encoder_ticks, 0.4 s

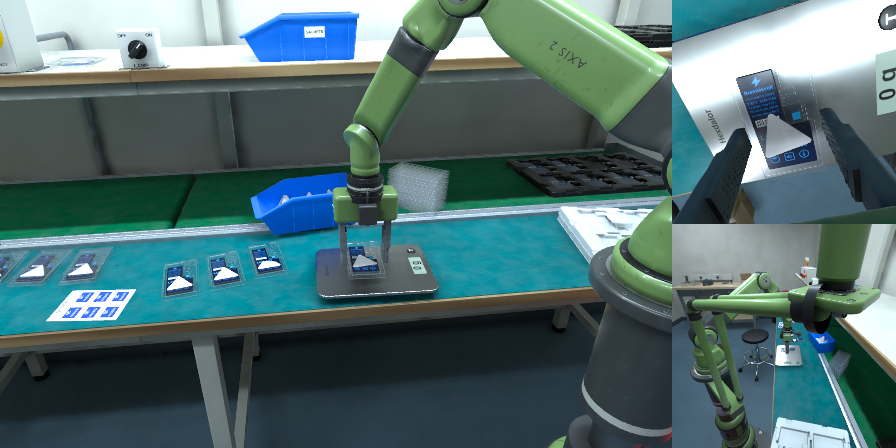R joints 3 55 94 -9 36 36, 449 -20 45, 0 0 -100, -74 -67 0, 66. Camera 23 581 490, 57 -69 -45, -78 -63 -2
2077,2674,3113,1941,2463,2455,66

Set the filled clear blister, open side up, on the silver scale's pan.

2077,2694,3109,1947,2445,2460,64
